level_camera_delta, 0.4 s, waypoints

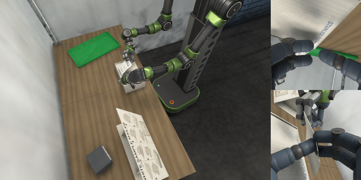R -104 941 822, -13 1 -99, -56 -83 6, 0, tips 0 -6 128, 12 5 130, -12 6 129. L -128 980 708, -23 71 67, -85 18 -49, 7, tips 0 12 130, 12 -11 131, -12 -11 131. Base. Camera 1114, -4 86 52, 100 5 0

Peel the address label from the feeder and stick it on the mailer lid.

R507535508505500481500t500514491i500486489m500486491 L485510541500500500501t500500500i500500500m500500500 B500500500
